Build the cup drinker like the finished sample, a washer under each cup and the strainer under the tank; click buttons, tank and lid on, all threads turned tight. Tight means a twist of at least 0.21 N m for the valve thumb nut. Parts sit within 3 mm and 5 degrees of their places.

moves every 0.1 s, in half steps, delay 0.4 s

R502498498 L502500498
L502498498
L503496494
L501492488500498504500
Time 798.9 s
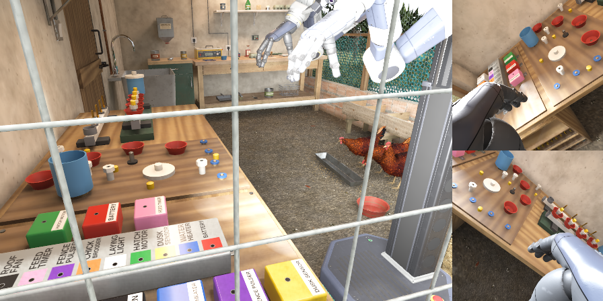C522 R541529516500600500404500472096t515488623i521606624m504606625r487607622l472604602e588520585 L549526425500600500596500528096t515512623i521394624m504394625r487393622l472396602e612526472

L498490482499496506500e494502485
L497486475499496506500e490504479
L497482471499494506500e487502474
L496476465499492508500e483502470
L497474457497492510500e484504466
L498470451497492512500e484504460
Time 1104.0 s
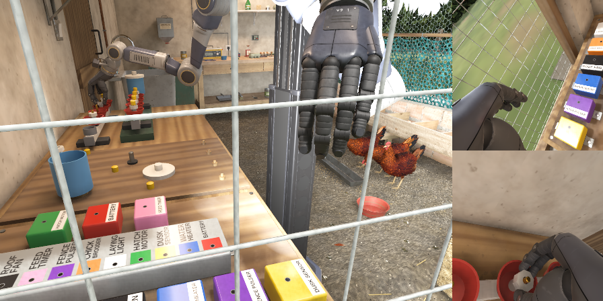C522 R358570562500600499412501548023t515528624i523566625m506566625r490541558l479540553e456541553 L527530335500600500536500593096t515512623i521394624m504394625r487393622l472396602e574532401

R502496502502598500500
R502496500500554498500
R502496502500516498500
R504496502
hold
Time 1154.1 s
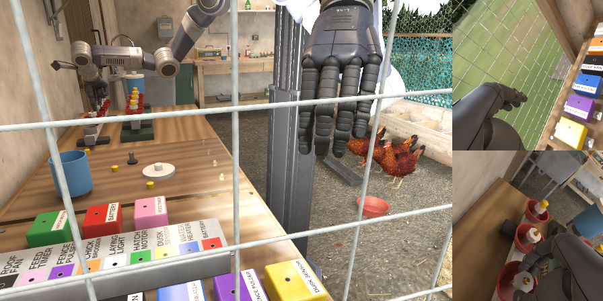C522 R363570540499600500501500600022t515527624i524565625m506565625r490542556l478542551e434527544 L527530334500600500536500593096t515512623i521394624m504394625r487393622l472396602e574532401

R502496500498496500500t500501500i500499500m500499500
R502498502500452500500t500499500i500501500m500501500
R502498502500406500500t500497500i500502500m500503500e561538563
R504498502500386500500t500497500i500504500m500504500
R506500503500382500500t499495500i500506500m500505500r500499502l500499501
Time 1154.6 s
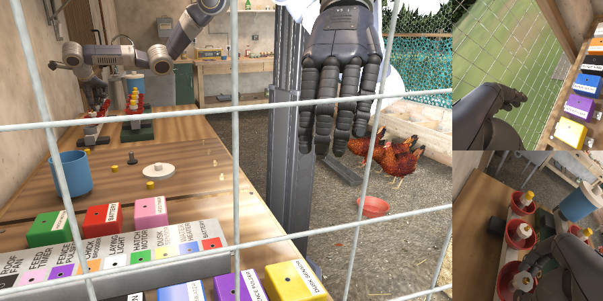C522 R363569540500600500506500600024t515527624i524565625m506566625r490542556l478542551e433527543 L527530334500600500536500593096t515512623i521394624m504394625r487393622l472396602e574532401

R504502500500382500500t499497500m500504500r500499504l500498503e582524560
R502502500500382500500i500503500l501498506
R502502500500388500500r500499506l500500504e550498554
R502500500498394500500m500501500l500500503
R502500502498400500500r500499505l500500502
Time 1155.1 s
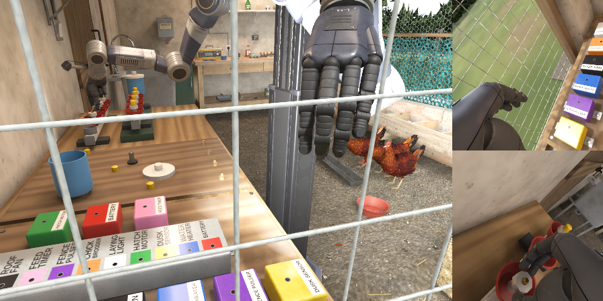C522 R363569541500600500425500567034t515522624i524571625m506571625r490542557l478541552e453536560 L527530335500600500536500593096t515512623i521394624m504394625r487393622l472396602e574532401

R502500504498404500500r500500502
R500500504498404500500r500500502
R500498502498404500500l501500501
R500498500498402500500t500503500i500497500m500498500l501499502
R500498500498398500500t500505500i500495500m500495500
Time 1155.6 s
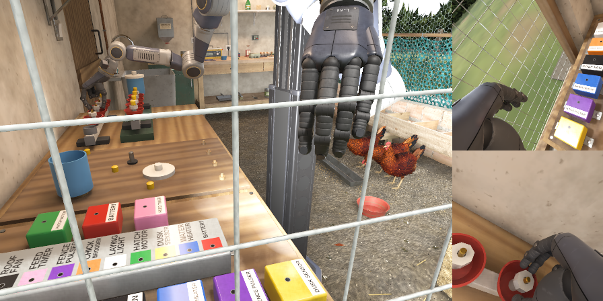C522 R363570540500600501407501463037t515521624i524572625m506573625r490540565l478540558e460531574 L527530334500600500536500593096t515512623i521394624m504394625r487393622l472396602e574532401

R500498500500394500500t500505500i500495500
R502498500500414500500t500505500i500495500m500495500e417438468
R502496500498446502500t500504500i500495500m500495500
Rt500501500i500499500m500499500
R502498500500508500500t500506498i499498499m500499499r500500499l500500499
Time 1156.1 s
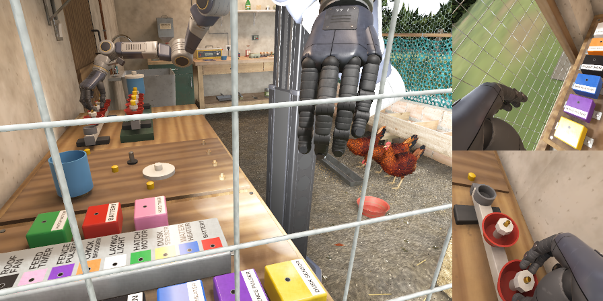C522 R363570541501600500466501406030t515524624i524569625m506570625r490540566l479539560e442517573 L527530335500600500536500593096t515512623i521394624m504394625r487393622l472396602e574532401

R504500502502546500500t500511497i499496498m500497498r500500497l500500497
R504500502502584500500t501513496i499495498m500495498l501500497
R502498502500602500500i499493498m500494498r500500497e589556532
R502498500498602500500t502511497r500500497l501501497
R502498500498596502500t502510498r500500497
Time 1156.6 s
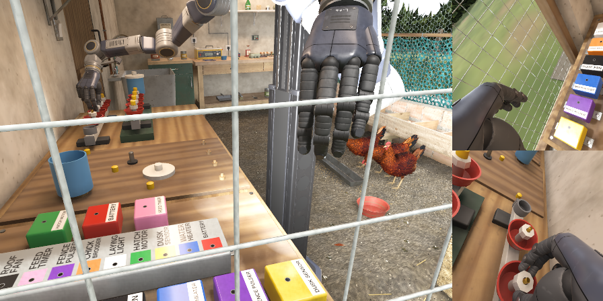C522 R363570541500600500491500400024t515527624i524566625m506567625r490540566l479539559e440515573 L527530334500600500536500593096t515512623i521394624m504394625r487393622l472396602e574532401

R500498500500594500500r500500497l500500498
R502498500500596500500r500500497l500500498
R502498502500598500500
R502498502500600500500t502511497i499494499r500501498l500501498
R502498502500604500500e473518453
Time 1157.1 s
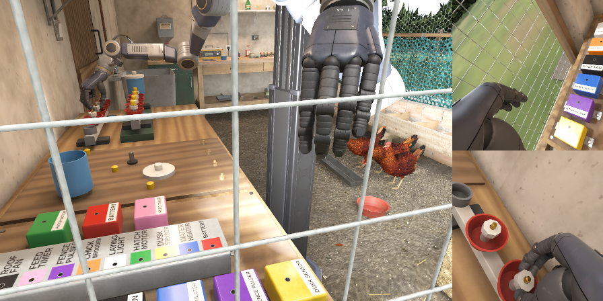C522 R363570540500600500412500453023t515528624i524565625m506566625r490540561l479540555e459529576 L527530334500600500536500593096t515512623i521394624m504394625r487393622l472396602e574532401

R502498502500612500500
R502498502502618498500i499493498r499501499l500501499e428490443
R502498504502620498500
R502498504502620500500
R502496504500620500500r500501499e414456428
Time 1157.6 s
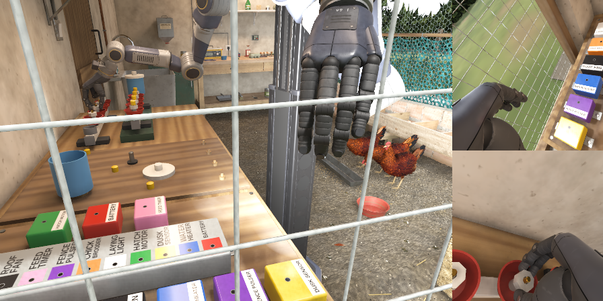C522 R363570540500600499411501546023t515528624i524566625m507566625r490541558l479541552e456536564 L527530334500600500536500593096t515512623i521394624m504394625r487393622l472396602e574532401

R502496502500604500500t500508498i499496499m500497499
R504496502502560500500t500502500i500499500m500499500
R504496502500504500500t500499500i500501500m500501500r500499501
R504498504500444500500t501498500i500503500m500502500
R502498504500400500500t500497500i500504500m500504500e565538566
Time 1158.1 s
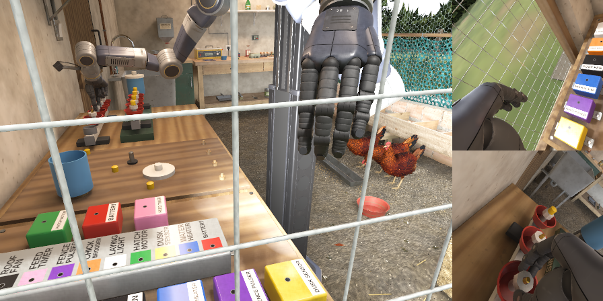C522 R363570540500600500491500600023t515527624i524565625m507565625r490542557l478542551e434527546 L527530334500600500536500593096t515512623i521394624m504394625r487393622l472396602e574532401

R504500500500384500500t500496500i500506500m500505500r500500501l500500501
R504500500500380500500t499496500m500504500r500499503l500498504e583532570
R500500498498380500500t499498500m500503500r500499506l500499503
R500500498498382500500l501498503e568508556
R502500500500388502500i499501500r500500502l501498503
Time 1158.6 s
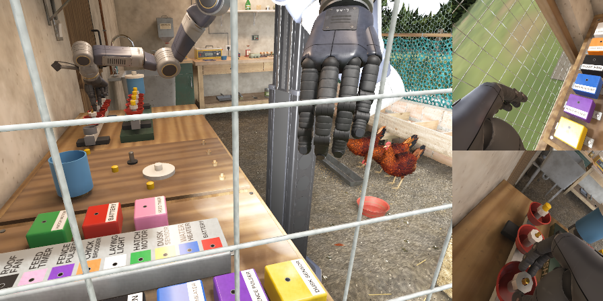C522 R363569541500600500458500591030t516523624i524569625m507569625r490541557l478542551e445533555 L527530334500600500536500593096t515512623i521394624m504394625r487393622l472396602e574532402

R502500502500394502500r500500502e528478554
R500498502498400502500r500500502l500500502
R500498502498404502500r500500502
R502500502498406500500l500500501
R502500502498406500500r500501501l500500502
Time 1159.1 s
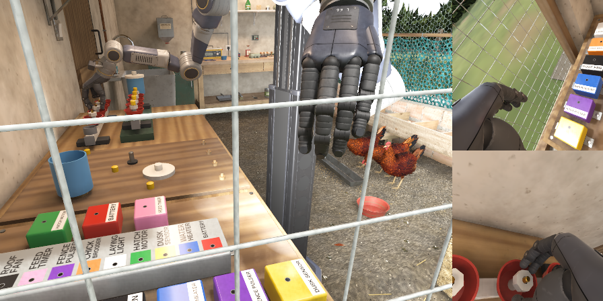C522 R363570540501600501400501495037t515521624i524573625m507573625r490540563l479538557e460533571 L527530334500600500536500593096t515512623i521394624m504394625r487393622l472396602e574532401

R500498500498404500500t500504500i500497500m500497500
R500496500498398500500t500505500i500490500m500495500r500500501
R500496500498394500500t500505500i500496500
R500496500498416502500t500505500i500495500m500495500
R502498500498450502500t500504500i500501500m500495500
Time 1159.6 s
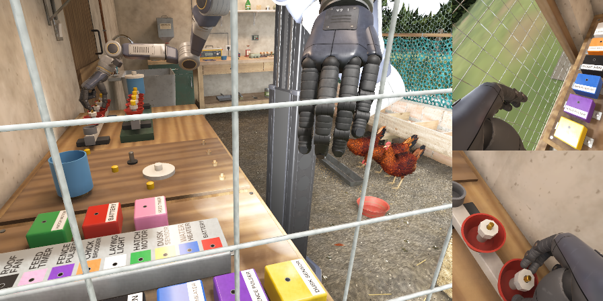C522 R363570541501600501442501419035t515522624i523572625m507572625r490540566l478539559e451522577 L527530335500600500536500593096t515512623i521394624m504394625r487393622l472396602e573532401

R504498500500486502500t500502500i500499500m499500500
R504498502502514500500t500506498i500497499m500499499r500500498l501501499e513504514
R504500502502552500500t500509498i500495499m500498499r500500497l501500497
R502502502500586500500t500506498i500497499r500500497l501500497
R502500500500600500500t501507498i499497499m500496499r500500497l501500497
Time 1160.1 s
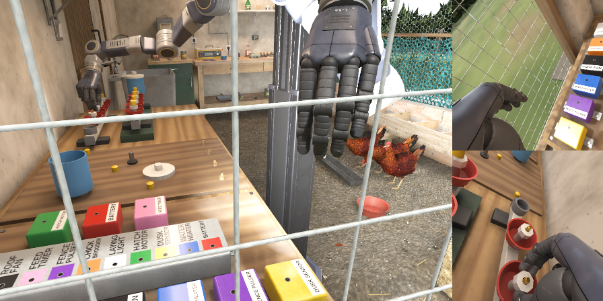C522 R363570540500600499500499400025t515526625i524567626m507566625r490540566l478539560e435512570 L526530334500600500536500593096t515512623i521394624m504394625r487393622l472396602e574532401

R502498500500602500500t502507498i499496499r500500497l501500497e578562501
R502498500498600500500t502509498i499495499m500495498r500500497
R500498502498598500500t502510498i499494499m499494498r500500497l500500498
R500498502500596500500r500500497l500500498
R502498502502598500500t502512497i499493498m500494498
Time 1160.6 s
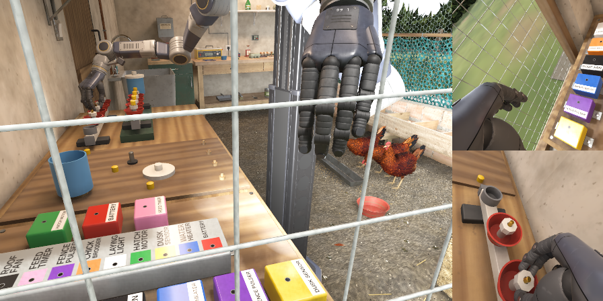C522 R363570541500600501439501421023t514528624i524566625m507567625r490540562l479539556e454525576 L527530335500600500536500593096t515512623i521394624m504394625r487393622l472396602e574532401

R502498502502600500500m500494498r500501498l500501498
R502498502500606500500e472516450
R502498502500614500500
R502498504502618500500r499501499l500501499e428486445
R502498504502620498500
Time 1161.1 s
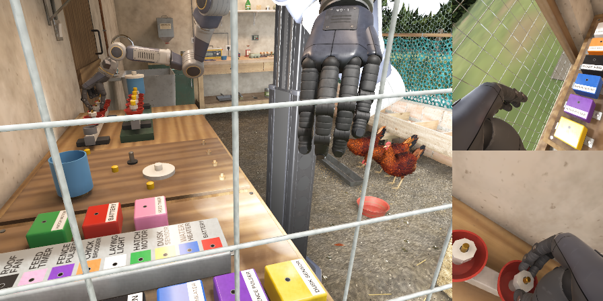C522 R363570540501600500400501501023t515528624i524566625m506566625r491540558l479539553e460536567 L527530334500600500536500593096t515512623i521394624m504394625r487393622l472396602e574532401

R502498504502620498500
R502498504500620500500r500502499l500501500e412454429
R502498502500596500500
R504496500500548500500
R504496502500512500500
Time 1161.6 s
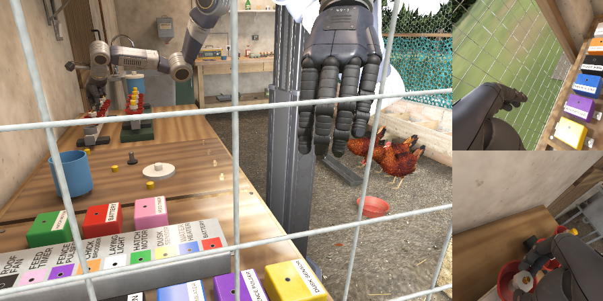C522 R363570540500600500454501589022t516528624i524565625m506565625r490541557l479541551e442532551 L527530334500600500536500593096t515512623i521394624m504394625r487393622l472396602e574532401

hold
R504498502500500500500
hold
hold
R504498502500500500500t500507498i499497499m500497499
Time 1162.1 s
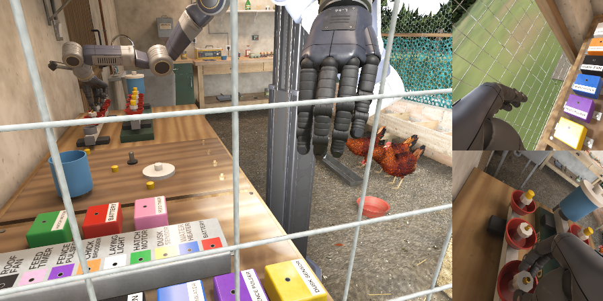C522 R363570540500600500507500600023t516527624i524565625m506565625r490543556l478542551e433527543 L527530335500600500536500593096t515512623i521394624m504394625r487393622l472396602e574532401

R504498502500492500500t500501500i500499500m500499500
R502498502500452500500t500499500i500501500m500501500
R502498502500406500500t500498500i500503500m500503500e562538559
R504498502500384500500t499497500i500504500m500504500
R504500502500382500500t499496500i500505500m500505500r500499502l500499501e585536566
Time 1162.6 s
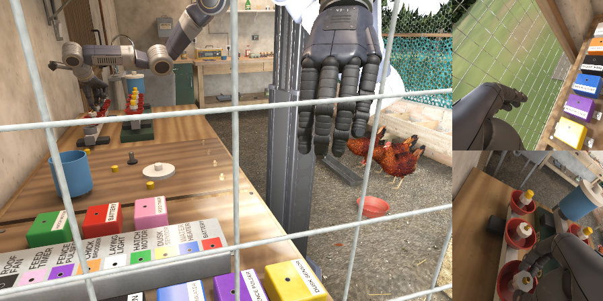C522 R363570540500600500506500600024t516527624i524566625m506565625r490543556l478542551e434527544 L527530334500600500536500593096t515512623i521394624m504394625r487393622l472396602e574532401

R502502500498382500500i500504500m500504500r500499504l501498503
R500502498498382500500m500503500r500499503l501498505e570512554
R500500498500386502500r500499506l500500504
R500498500500394502500i500501500l500500502
R502498502498400502500r500499505l500500502e508470553
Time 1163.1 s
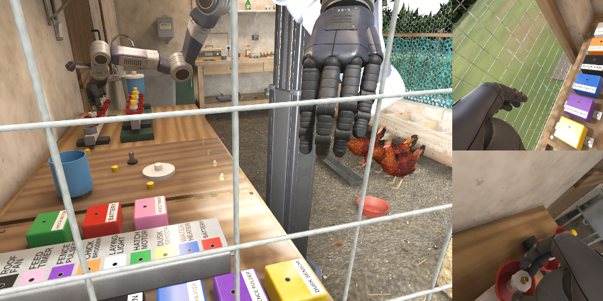C522 R363570541501600500413501549035t516521624i524572625m506571625r490542559l479540553e454536560 L527530335500600500536500593096t515512623i521394624m504394625r487393622l472396602e574532401

R502498504498404500500r500500502
R500498504498404500500r500500502l500500502
R500498502498402500500
R500498502498402500500t500503500i500498500m500498500l501499502
R500498500498398500500t500505500i500491500m500496500
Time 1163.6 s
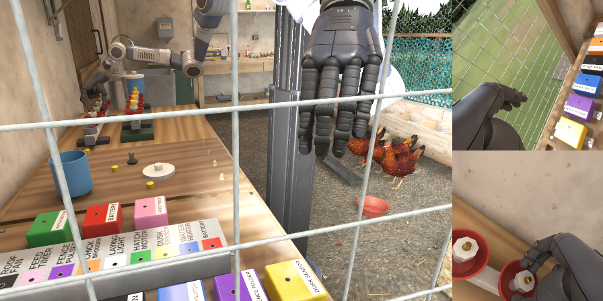C522 R364570541501600501411501455036t515521624i524573625m506572625r490540565l478540557e460531574 L527530334500600500536500593096t515512623i521394624m504394625r487393622l472396602e574532401

R500498500498394500500t500505500m500496500
R500496500498414502500t499505500i500496500m500496500
R500496500498446502500t499504500i499501500m500496500
Rt499500500m500496500
R504498500500508500500t500504499i499497500m500499500
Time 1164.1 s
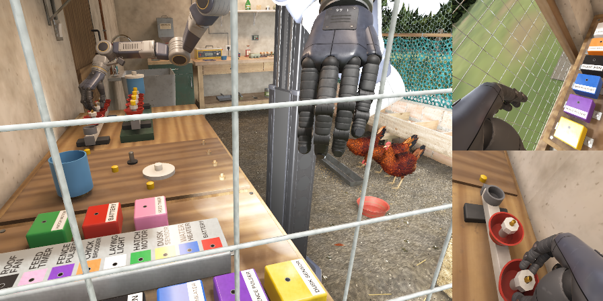C522 R363570541501600500484500401027t516526625i524566625m506569625r490540566l479539560e442517573 L527530334500600500536500593096t515512623i521394624m504394625r487393622l472396602e574532401

R504500502502544500500t500509498i500494499m500498499r500500498l500501498e543526529
R504500502502582500500t501510498r500500497l500500497
R504500502500600500500m500497498l501500497
R502498500498600502500t503510497i499494498m500496498r500500497l501500497
R502498500500596500500t503510497i498493498m500494498r500500497e564540505
